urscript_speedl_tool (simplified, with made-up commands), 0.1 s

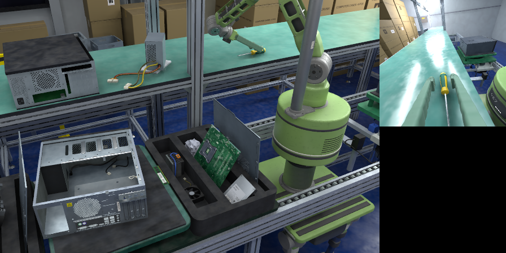R 369 669 1899, 77 50 41, 47 -1 -88, 56. Camera 1846, 0 53 85, 100 0 0

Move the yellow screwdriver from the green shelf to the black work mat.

speedl(in_tool([-0.018, 0.000, 0.006, 0.00, 0.00, 0.00]), a=5)
rq_move(175)
